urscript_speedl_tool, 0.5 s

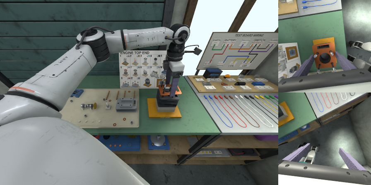R 438 207 25, 0 100 0, 83 0 -56, 128. L 171 326 400, 10 99 0, 1 0 -100, 92. Base. Head 34 42. Camera 506, 0 67 74, 100 0 0

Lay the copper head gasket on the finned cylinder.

speedl(in_tool([0.000, 0.000, 0.000, 0.00, 0.00, 0.00]), a=5) # right
rq_move(0) # right
speedl(in_tool([-0.010, 0.000, 0.042, 0.01, 0.04, 0.00]), a=5) # left
rq_move(93) # left
set_base([0.000, 0.000, 0.000])
set_head([0.00, 0.00])
